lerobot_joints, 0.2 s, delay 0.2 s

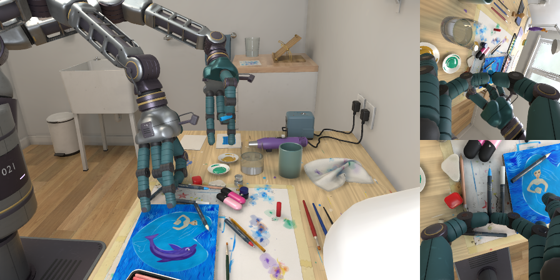R joints -61 86 -72 99 64 40 73, 752 -64 32, 26 -23 -94, -17 -97 19, 2, tips 0 -17 207, 37 126 231, 0 13 211, -37 128 231. L joints 32 60 36 67 7 55 91, 894 115 183, 19 -81 -56, 25 -51 82, 3, tips 0 19 208, 37 -133 230, 0 -13 211, -37 -124 232. Torso joints 22. Camera 971 -868 514, -13 91 -38, 99 12 -4
{"right_j1.pos": -60.8, "right_j2.pos": 85.7, "right_j3.pos": -71.5, "right_j4.pos": 98.9, "right_j5.pos": 64.0, "right_j6.pos": 40.4, "right_j7.pos": 72.7, "right_grip.pos": 1, "right_thumb_x.pos": 0.0, "right_thumb_y.pos": -17.0, "right_thumb_z.pos": 207.2, "right_index_x.pos": 36.8, "right_index_y.pos": 126.0, "right_index_z.pos": 231.5, "right_middle_x.pos": 0.0, "right_middle_y.pos": 13.2, "right_middle_z.pos": 211.1, "right_ring_x.pos": -36.8, "right_ring_y.pos": 128.2, "right_ring_z.pos": 230.8, "left_j1.pos": 32.0, "left_j2.pos": 60.5, "left_j3.pos": 36.3, "left_j4.pos": 66.7, "left_j5.pos": 6.6, "left_j6.pos": 54.6, "left_j7.pos": 91.0, "left_grip.pos": 2, "left_thumb_x.pos": 0.0, "left_thumb_y.pos": 18.8, "left_thumb_z.pos": 208.2, "left_index_x.pos": 36.8, "left_index_y.pos": -133.3, "left_index_z.pos": 229.6, "left_middle_x.pos": 0.0, "left_middle_y.pos": -12.9, "left_middle_z.pos": 210.9, "left_ring_x.pos": -36.8, "left_ring_y.pos": -123.9, "left_ring_z.pos": 232.2, "t1.pos": 21.6}

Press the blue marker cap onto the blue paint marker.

{"right_j1.pos": -63.8, "right_j2.pos": 73.2, "right_j3.pos": -67.6, "right_j4.pos": 107.0, "right_j5.pos": 67.6, "right_j6.pos": 30.0, "right_j7.pos": 45.4, "right_grip.pos": 0, "right_thumb_x.pos": 0.0, "right_thumb_y.pos": -6.3, "right_thumb_z.pos": 200.9, "right_index_x.pos": 36.9, "right_index_y.pos": 124.2, "right_index_z.pos": 231.7, "right_middle_x.pos": 0.0, "right_middle_y.pos": -5.8, "right_middle_z.pos": 199.7, "right_ring_x.pos": -36.9, "right_ring_y.pos": 124.5, "right_ring_z.pos": 231.6, "left_j1.pos": 31.5, "left_j2.pos": 60.5, "left_j3.pos": 36.2, "left_j4.pos": 66.8, "left_j5.pos": 6.7, "left_j6.pos": 54.1, "left_j7.pos": 91.4, "left_grip.pos": 0, "left_thumb_x.pos": 0.0, "left_thumb_y.pos": 10.3, "left_thumb_z.pos": 202.8, "left_index_x.pos": 36.9, "left_index_y.pos": -141.7, "left_index_z.pos": 223.9, "left_middle_x.pos": 0.0, "left_middle_y.pos": -2.3, "left_middle_z.pos": 205.1, "left_ring_x.pos": -36.9, "left_ring_y.pos": -123.6, "left_ring_z.pos": 232.3, "t1.pos": 20.5}
